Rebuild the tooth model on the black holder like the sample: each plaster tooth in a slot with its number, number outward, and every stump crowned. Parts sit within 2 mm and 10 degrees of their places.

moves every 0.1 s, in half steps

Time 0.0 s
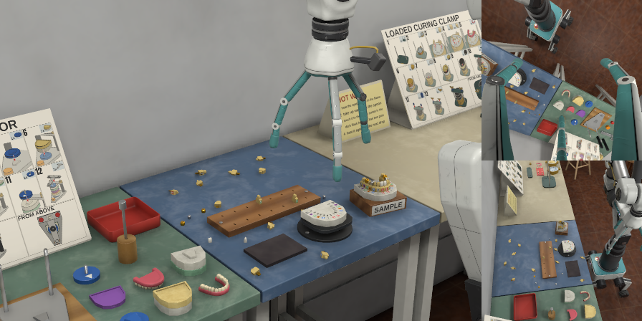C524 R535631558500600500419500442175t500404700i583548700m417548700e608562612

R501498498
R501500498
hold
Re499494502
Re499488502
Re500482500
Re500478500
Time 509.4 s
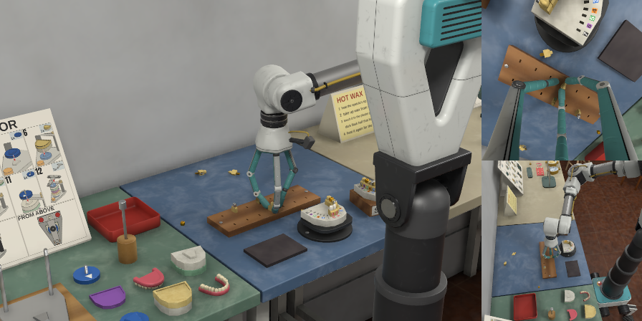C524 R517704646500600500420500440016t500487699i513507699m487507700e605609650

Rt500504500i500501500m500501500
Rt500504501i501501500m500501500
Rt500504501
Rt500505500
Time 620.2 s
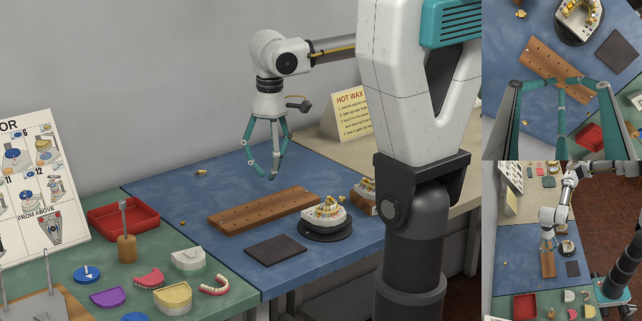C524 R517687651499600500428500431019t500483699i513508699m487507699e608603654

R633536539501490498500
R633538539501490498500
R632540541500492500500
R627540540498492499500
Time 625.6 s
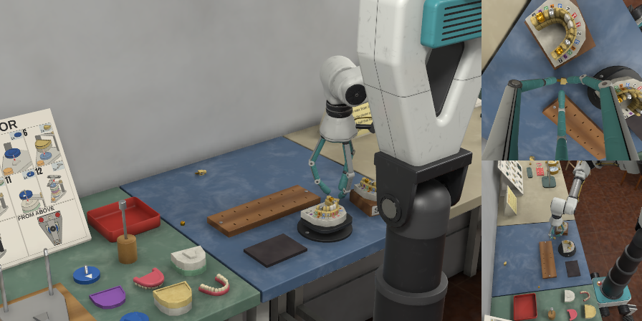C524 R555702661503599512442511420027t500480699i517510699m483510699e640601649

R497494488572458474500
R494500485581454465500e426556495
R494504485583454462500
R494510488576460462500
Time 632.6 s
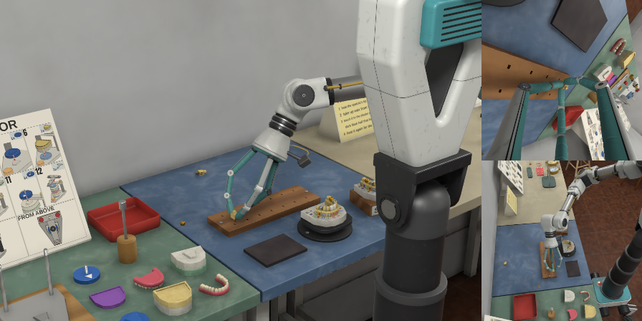C524 R496701631453581465436442451006t500497698i511505699m488506699e618620644

R498508499
R500510497i486498496
R501508496
R501504496
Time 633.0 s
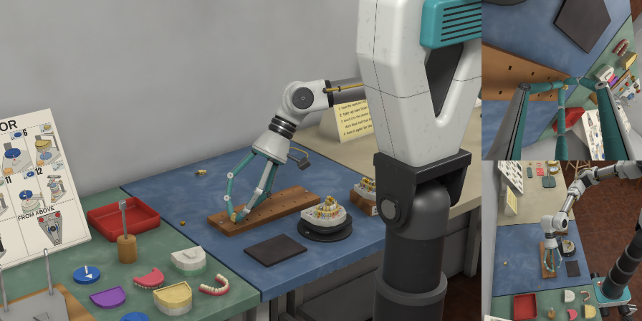C524 R496703631454581465436442450006t500497698i511506699m488506699e618621643

R500502497t500501500
hold
R500500497
hold
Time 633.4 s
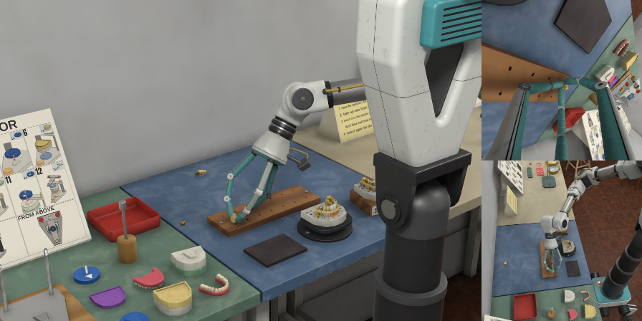C524 R496703631454581465436442450006t500497698i511506699m488506699e618621643

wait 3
R500500497
R500502497
hold
R500502497
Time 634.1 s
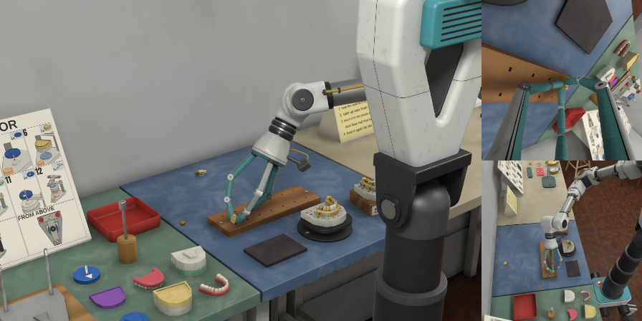C524 R496704631454581465436442450006t500497698i511506699m488506699e618621643

R500502497
hold
hold
hold
hold
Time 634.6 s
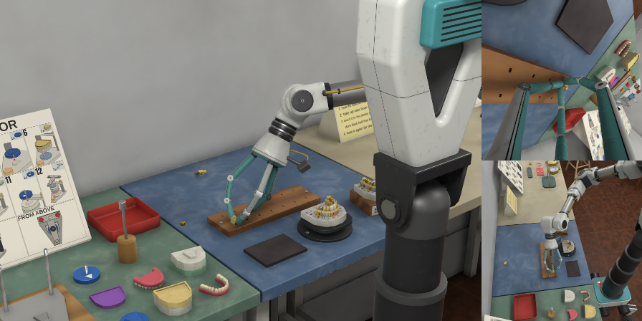C524 R496704631454581465436442450006t500497698i511506699m488506699e618621643

Rt500501500i493499498m507498498
Rt500499500i500500501m500500501
R500500497i501500500m499501500
Rt500498500i501501499m499501499
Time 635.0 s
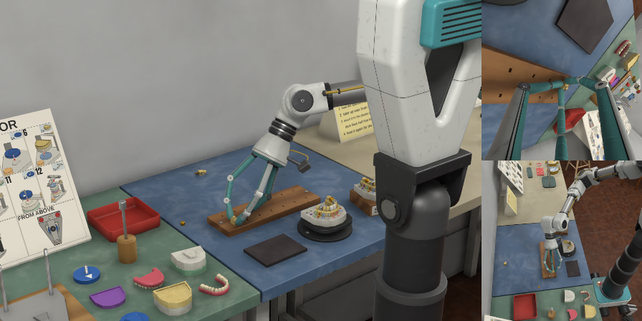C524 R496704631454581465436442450009t500496698i513506700m486506700e618621643

Rt500497500i501501499m499501499
R500498497t500496500i502502500m498501500
Rt500484501i507505500m493504500
Rt500481501i506504500m495504500
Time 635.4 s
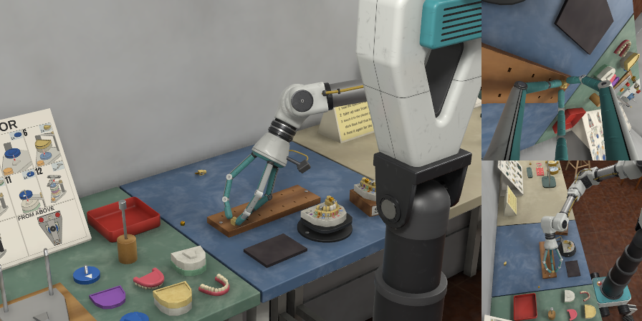C524 R496704631453581465436442450021t500491697i518510699m482509699e617621643

Rt500481502i502502500m498502500
Rt500482503i498499500m502500500
R503504500t500483504
R503504500504500495500t500482505
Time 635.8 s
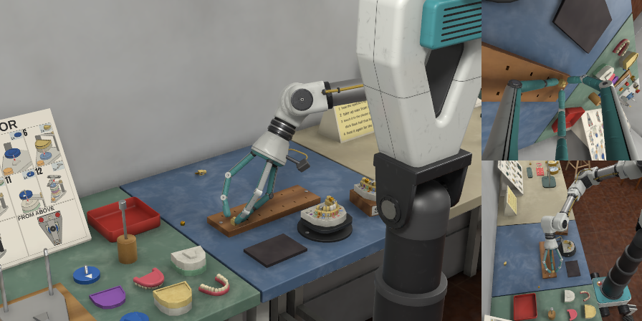C524 R495703631453581465436442450024t500485696i517510699m482510699e617621643

R501502498508500489500t500482505
R500502497513500482500t500481505
R499500494519502474500t500481505
R498500493523502470500
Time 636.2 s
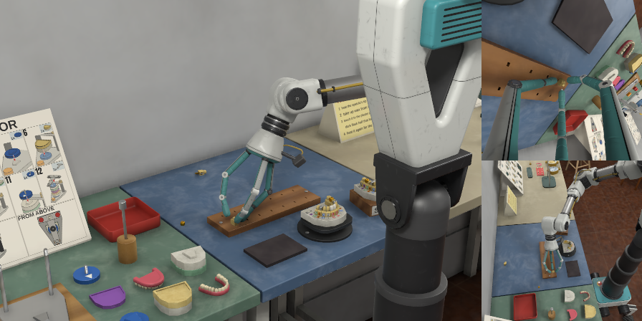C524 R495703631461588471431452446026t500481699i517510699m482510699e614620644

R496500492525502466500t500482504
R494500491526502465500
R493500492527502463500
R493502492527502463500t500488503
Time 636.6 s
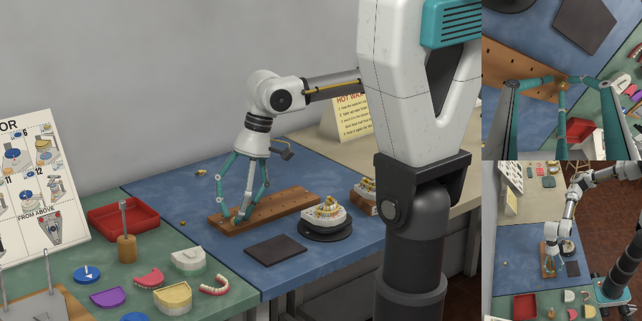C524 R495702630479597484423474441032t500473701i517510699m483510699e603619645

R493504492527502463500t500491502
R493506492527502463500t500495502
R493504492524502471500t500498501
R496502495516502482500t500501500
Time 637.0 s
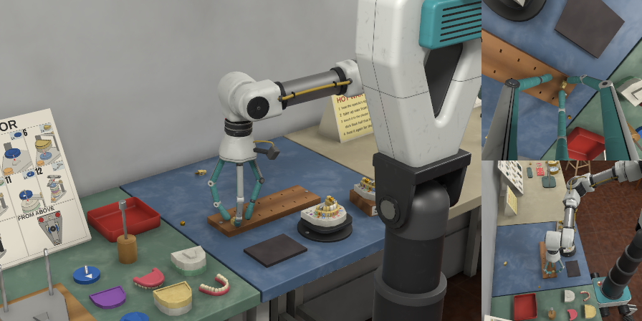C524 R495704630498600498420497440034t500469702i517510699m483510699e588618643

Rt500504499
Rt500507498
Rt500508498
Rt500506499
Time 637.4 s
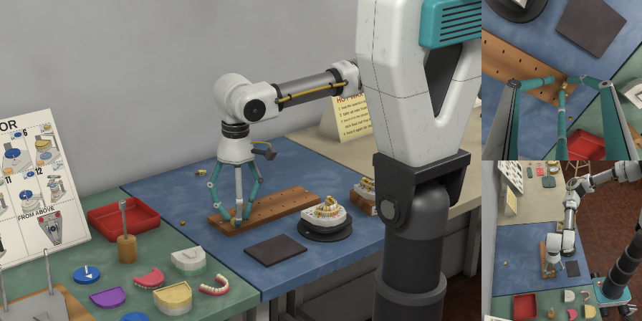C524 R495704631500600500420500440028t500478700i517510699m483510699e586617643

Rt500503499
hold
hold
R500488497t500501500
R500478497t500505499i495497499m505497499
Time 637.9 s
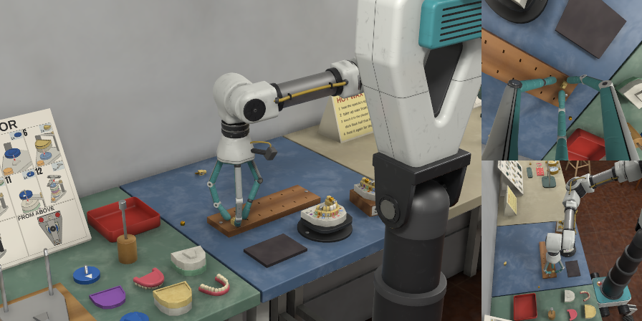C524 R495703630500600500420500440026t500481699i517510699m483510699e586617643

R500462497t500502500i499500500m501499500e499480512
R497454498t500502500i498499500m502499500e498476513
R487454500501504498500t500505498i494496498m506496498
R473464502501508498500t500501500i499499500m501499500
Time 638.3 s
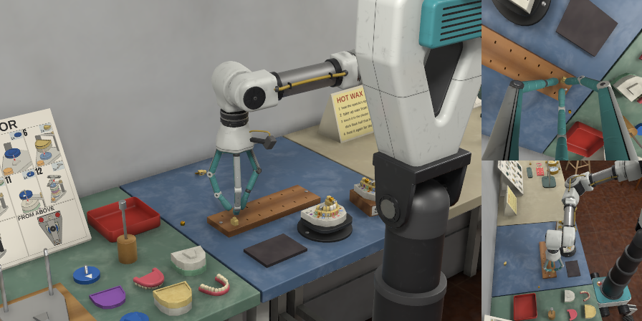C524 R494696631500600500419500441014t500486698i511506698m488506698e585614644

R448480506500514500500t500498501i503501501m498501501
R424494511500520500500
R405508514500524500500
R392516517500528500500
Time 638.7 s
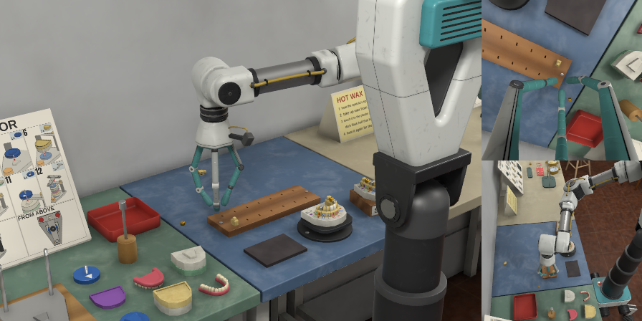C524 R482696633500600500413500451021t500483699i515508699m485508699e575613641

R392522517500528500500
R402524514502526501500
R426528509502520501500
R450530507503514502500
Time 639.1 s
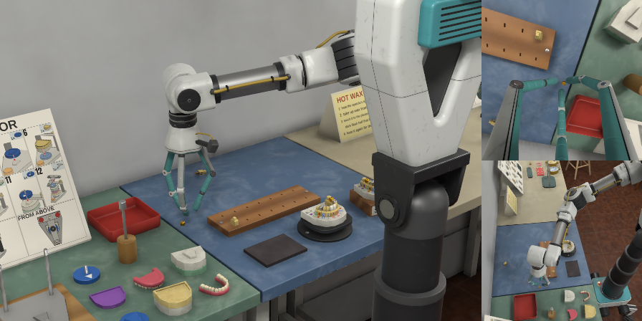C524 R467700636501600499407500463021t500483699i515508699m485508699e559613632

R475522504
R489512502
hold
hold
hold
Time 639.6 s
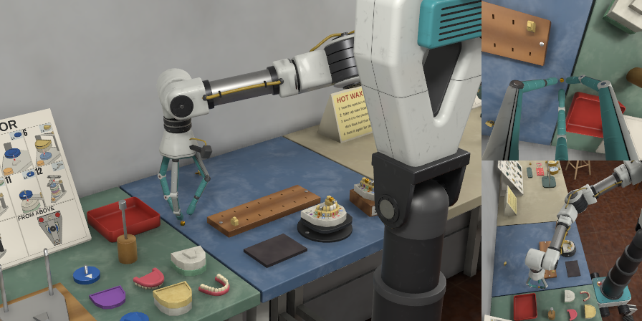C524 R465703637500600500406500465021t500483699i515508699m485508699e555613629

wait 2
R500502497t500505500i496499500m504498500
R500506497
R501510496t500504500i496498500m504498500
R501514496
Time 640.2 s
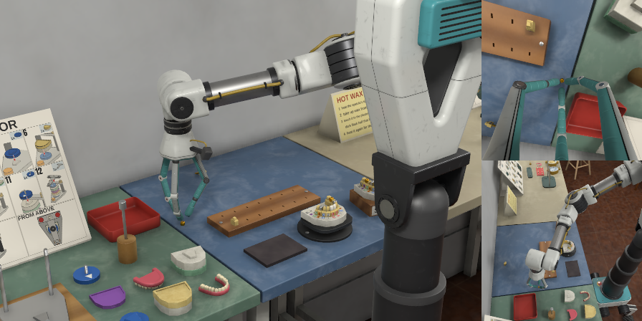C524 R465704637500600500406500465012t500488699i511507699m489506699e555614629

R501518496t500503499i497498499m503498499
R501520496t500501500i499499500m501500500
R500518497t500499501
R500514497
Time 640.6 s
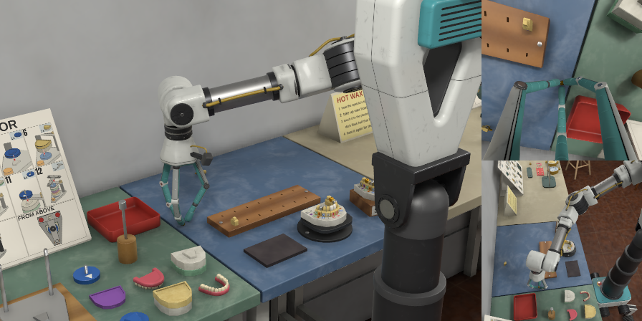C524 R465707637500600500406500465009t500490699i509506699m491505699e555615627

R500506497500500500500
R500502497
Rt500500499
Rt500506499i497498500m503498500
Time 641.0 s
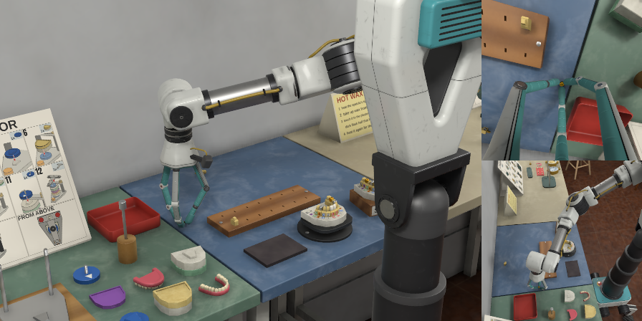C524 R465708637500600500406500465009t500489699i510505699m491506699e554615627

hold
Rt500499500i501500500m499500500
Rt500501499i497498499m503498499
R503498500m504498498
R509498504t500503499i496498499m504498499
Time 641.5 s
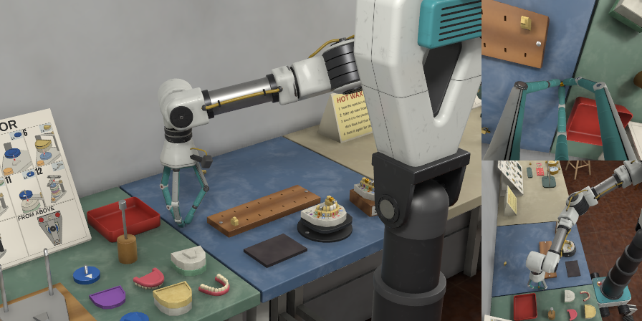C524 R465708637500600500406500465007t500490699i509505699m492505699e554615627

R514498508m503498499
R517498510
R517498508
hold
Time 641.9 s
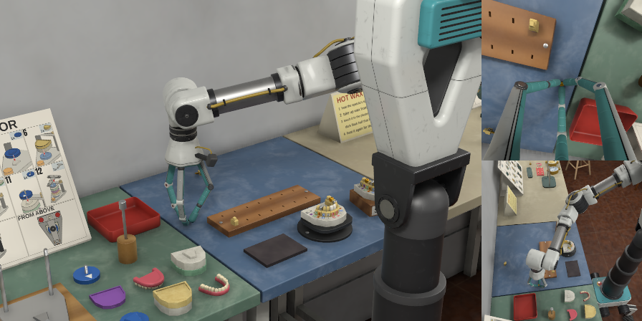C524 R468708639500600500406500465007t500490699i508505699m492505699e557616629

Rt500501500i499499500m502499500
Rt500500501i501500500m501500500
Rt500499500m499500500
Rt500498500i501501500m498501500
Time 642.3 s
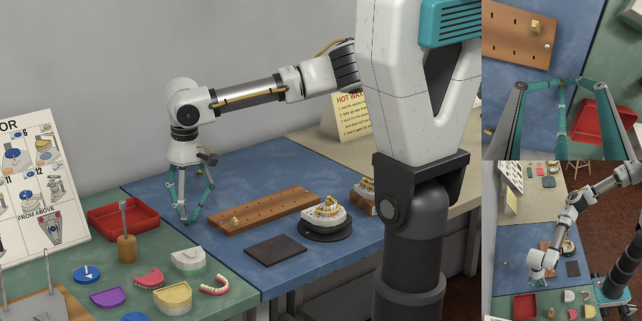C524 R468708639500600500406500465009t500489700i510505700m491505700e558616629

Rt500497500i502501500m498501500
Rt500497500i503502500m497502500
Rt500495500i505503500m495503500
hold
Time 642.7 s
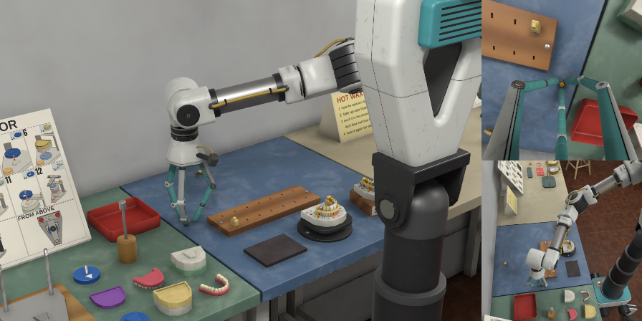C524 R468708639500600500406500465016t500485700i513507699m488507699e558616629

hold
hold
R500496497
R500490497
R500482497
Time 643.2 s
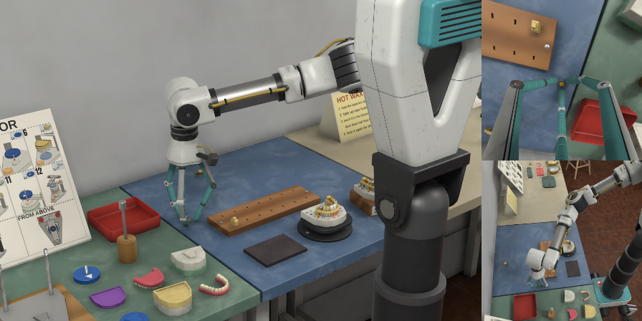C524 R468708639500600500406500465021t500483700i515509699m485509699e558616629

R500476497e499486512
R501476498
R500478500
R501482498
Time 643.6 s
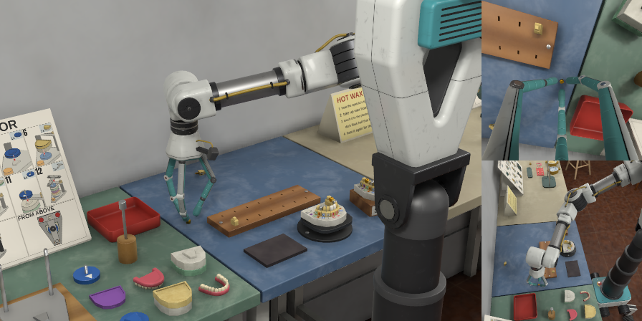C524 R468704639500600500406500465021t500483700i515509699m485509700e558614631

R500488497
hold
hold
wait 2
R500480497
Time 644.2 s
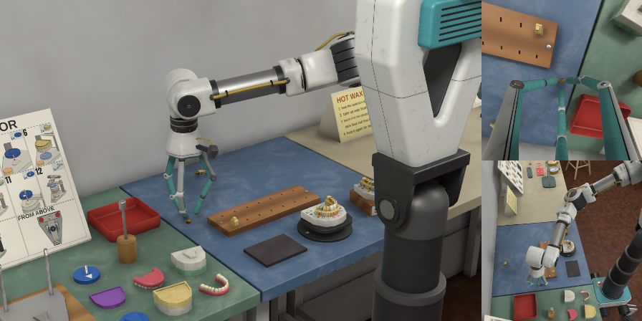C524 R468704639500600500406500465021t500483700i515509699m485509700e558613631

R500464497
R500450497
R501450498
R500462497
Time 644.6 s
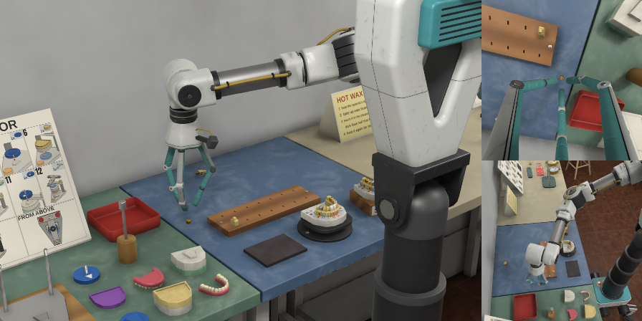C524 R468697639500600500406500465021t500483700i515509699m485509700e559611634

hold
hold
hold
hold
hold
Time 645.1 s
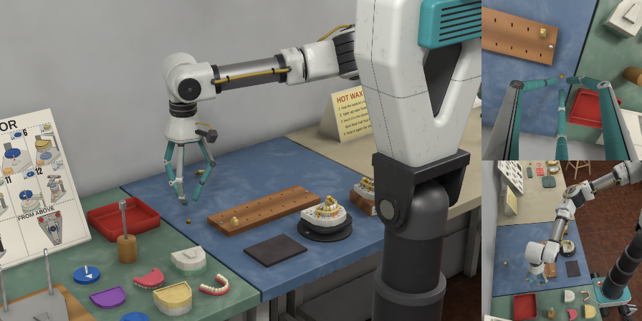C524 R468695639500600500406500465021t500483700i515509699m485509700e559610634

Rt500496501i504502501m496502501
Rt500477505i520511505m480511505
Rt500450505i544525505m456525505
Rt500441500i555532500m445532500
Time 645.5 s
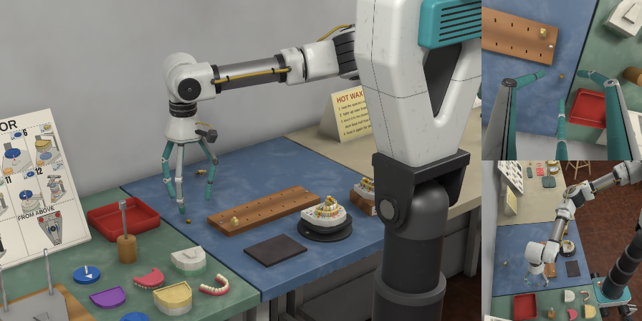C524 R468695639500600500406500465103t500441706i550528706m450529706e559610634

Rt500450494i544526494m455526494
Ri523514494
Rm492505497
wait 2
R501498498500498500500t500506500i495497500m505497500
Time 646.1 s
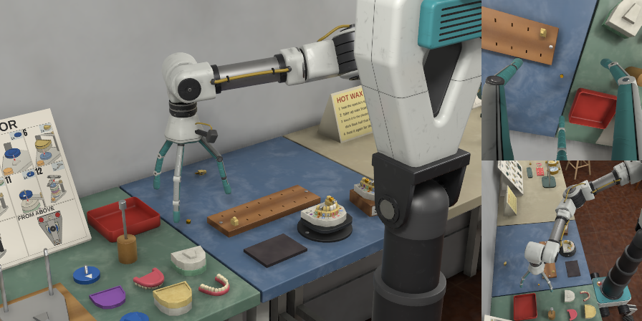C524 R468695639500600500406500465175t500404699i583548699m417548700e559610634

Rt500511500i490494500m510494500
R501498498500494500500t500512500i490494500m510494500
R500496497500494500500t500512500i490494500m509495500
R500496497500492500500t500512500i490494500m510494500
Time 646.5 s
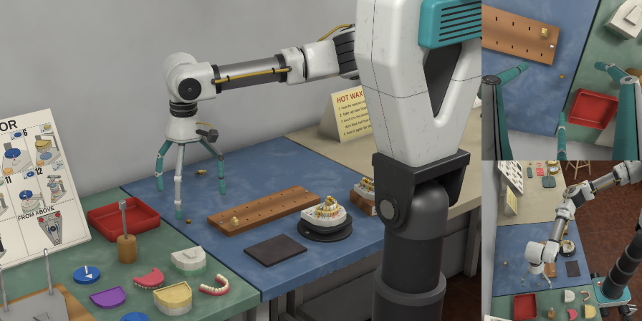C524 R468695639500600500407500463149t500419700i570541700m429541700e559610634

R500496497500492500500t500511500i490494500m509495500
R500498497500490500500t500511500i490494500m509495500
R500498497500490500500t500512500i490494500m510494500
R500498497500488500500t500511500i490494500m510494500
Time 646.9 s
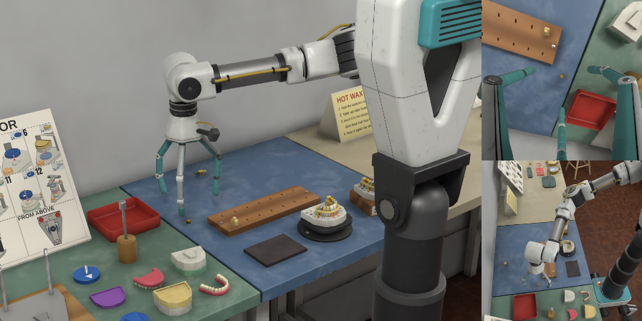C524 R468695639500600500409500458118t500435700i556532700m442533700e559610634

R501498496500486500500t500512500i490494500m510494500
R501498496500484500500t500512500i490494500m510494500
R500498497500484500500t500512500i490494500m510494500
R500498497500484500500t500512495i490494498m510494500
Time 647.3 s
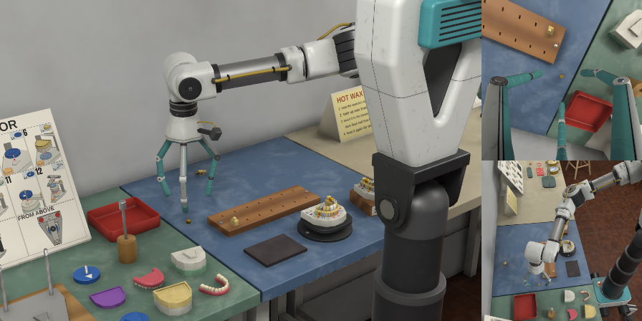C524 R468695639500600500413500451086t500452700i543525700m456525700e559610635

R500498497501484498500t500512483i490494487m510494491
R500498497501486498500t500512473i490494477m511494481
R500498497500490500500t500511476i490494473m510494470
R500498497500492500500t500511487i491495483m509495479
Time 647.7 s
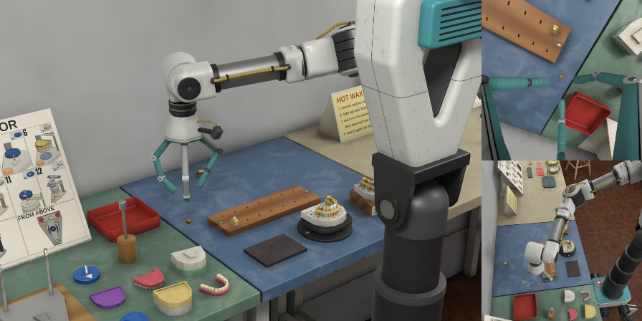C524 R468695639500600500417500444053t500468675i529516680m470517684e559609635

R501498498500494500500t500510496i492495492m508495489
R501498498500494500500t500510499i492496498m508495498
R500498497500494500500t500505500i495497500m509495500
Rt500504500i496498500m505498500
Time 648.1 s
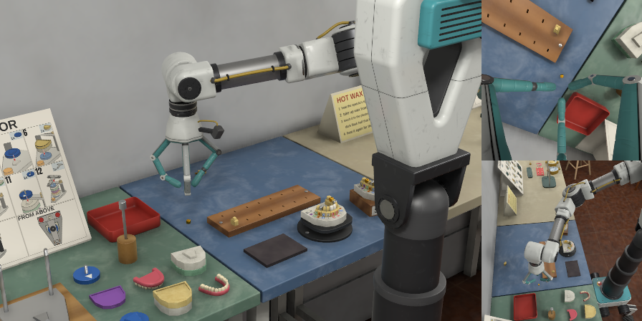C524 R468695639500600500419500441025t500482667i517510668m483509668e559609635

R500498497500496500500t500501500i499499500m501500500
Rt500503499i498499499m501499499
Rt500501500i498499500m502499500
Rt500501499i498499499m502499499
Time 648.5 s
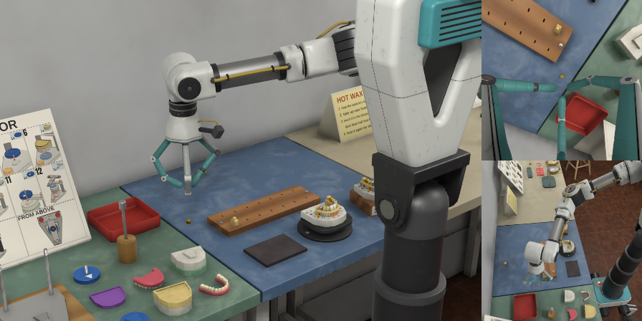C524 R468695639500600500420500440019t500485667i514508667m486508667e559609635

Rt500501499i498499499m502499499
Rt500500501i499500500m500499500
Ri500500501m500500501
R501510496
R501532496
R501554496
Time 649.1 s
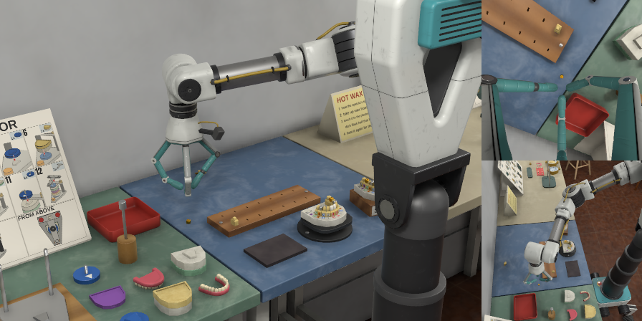C524 R468696639500600500420500440018t500485668i514508667m487508668e559610634

R500564497
R500568497
R500568497
R501558498e488516479
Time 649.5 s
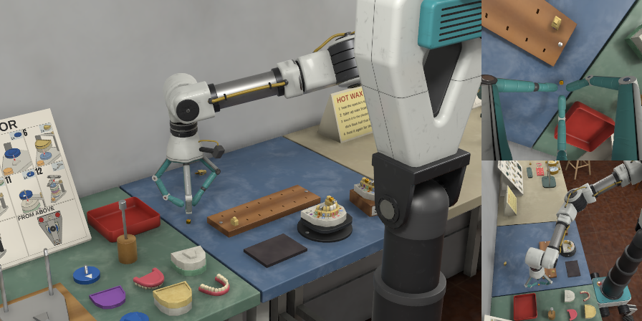C524 R468708639501600499420500440018t500485668i514508667m487508668e557614630

hold
R500514497
hold
hold
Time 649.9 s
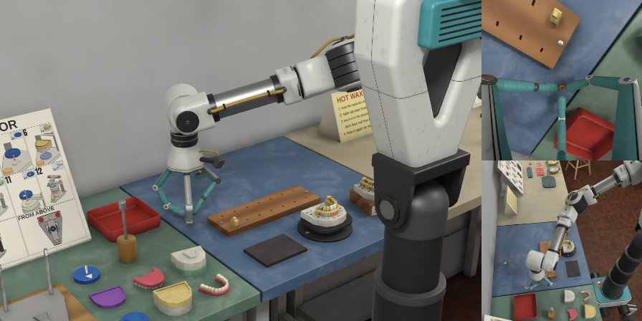C524 R468712639500600500420500440018t500485668i514508667m487508668e556615629

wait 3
R501506498
R502516497
R502520497
R501520496
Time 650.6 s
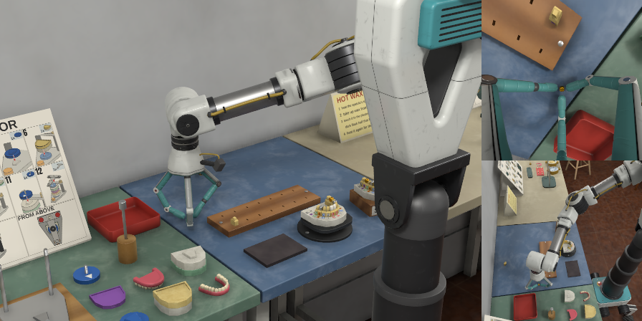C524 R468715639500600499420500440018t500485668i514508667m487508668e556616628

R500514497
R500510497
hold
R500502497
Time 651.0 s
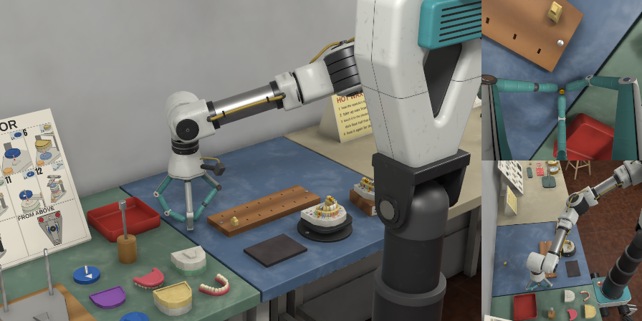C524 R468717639500600500420500440018t500485667i514508667m487508668e555617627

hold
Rt500505500i496497500m504497500
hold
Rt500504501i496498500m505497500
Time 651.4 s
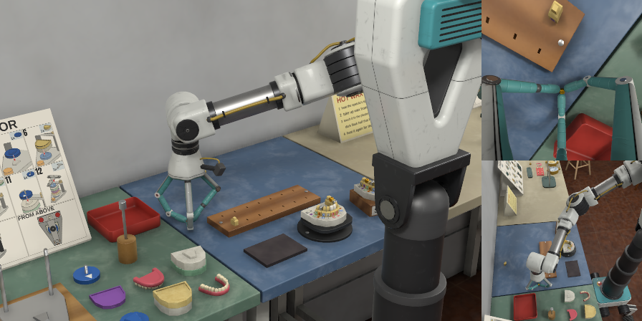C524 R468717639500600500420500440009t500490667i510505668m490505668e555617627

Rt500504501i495498500m505498500
Rt500501500i498499499m501500499
Rt500502498i496498497m503498497
hold
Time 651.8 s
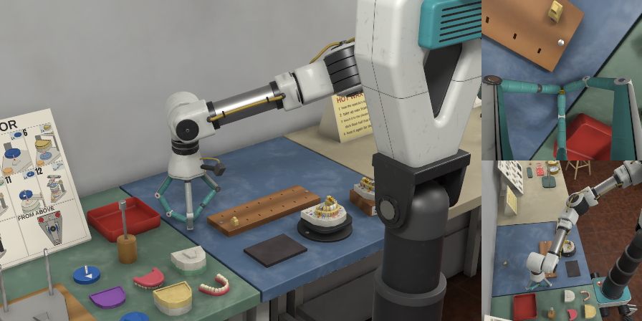C524 R468717639500600500420500440007t500491666i509505667m491505667e555617627

Ri497498498
hold
hold
R500496497
R500490497
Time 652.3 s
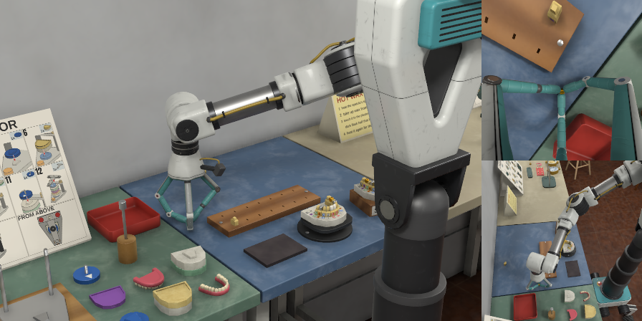C524 R468717639500600499420500440006t500491666i509505667m491504667e555617627

R500484497
R501478498502498501500
R509470494500488500500
R522464491500474500500
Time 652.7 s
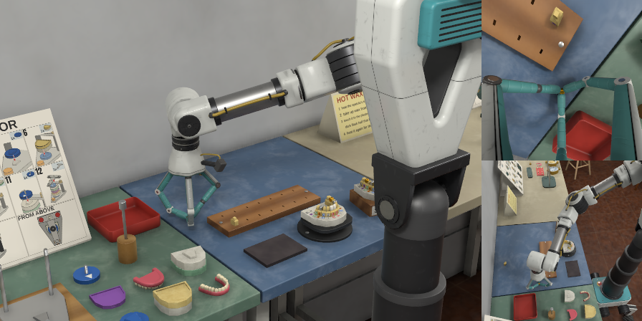C524 R469713638500600500422500437006t500491666i509505667m491504667e557616628

R542460484500452500500
R564462478500432500500
R580464473500416500500
R590468470498408499500e579474561
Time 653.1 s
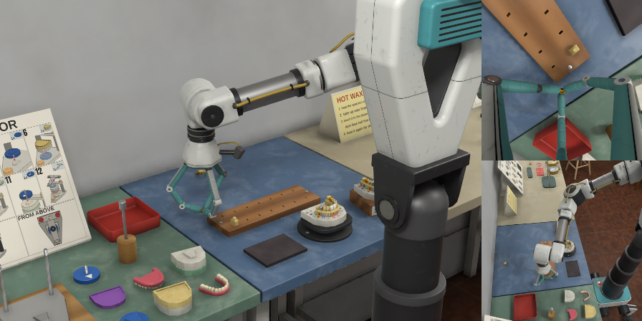C524 R479707635499600500452500412006t500491666i509505667m491504667e567614637

R590474470500404497500
R584480471500408497500
R569496474498424499500
R550506480498442499500
